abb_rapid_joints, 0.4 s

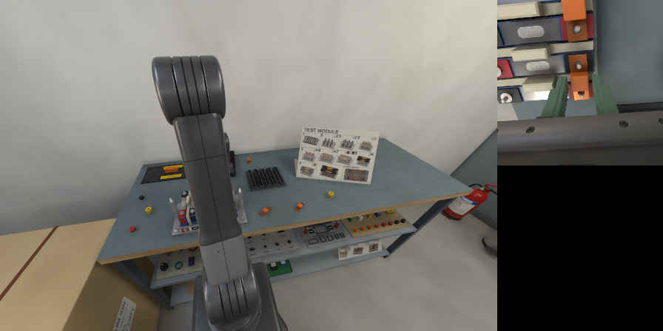R joints -7 29 98 0 53 -84, 490 -12 133, 0 0 -100, 100 1 0, 30. Torso joints 530. Base. Head -11 38. Camera -83 -16 684, 77 -15 -62, -19 -98 0
MoveAbsJ [-7.0,28.7,97.6,0.3,53.4,-83.8], vmax, fine, tool0;
g_MoveTo 30.1;
Set_torso [529.6];
Set_base [0.0,0.0,0.0];
Set_head [-11.0,37.9];

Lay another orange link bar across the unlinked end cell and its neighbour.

MoveAbsJ [-2.5,31.2,87.4,2.2,60.6,-73.4], vmax, fine, tool0;
g_MoveTo 44.1;
Set_base [0.0,-0.2,0.0];
